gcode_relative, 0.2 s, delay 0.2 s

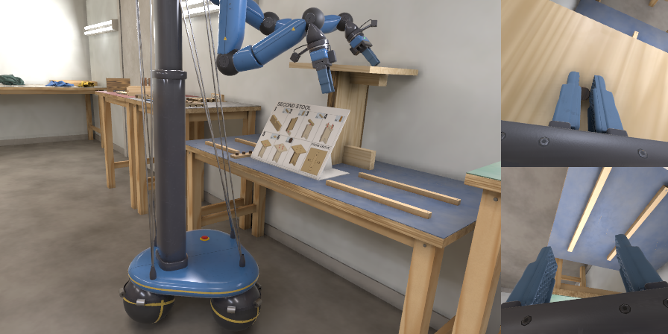R 292 -461 1047, 20 -24 -95, 72 69 -3, 67. L 675 -265 1150, 32 -60 -73, -89 -46 -1, 14. Base. Camera -463 -1422 1089, 43 86 -26, 90 -44 4

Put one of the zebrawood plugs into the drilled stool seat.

T2 G91 G1 X0.0 Y0.0 Z0.0 A0.0 B0.0 C0.0 S0.5
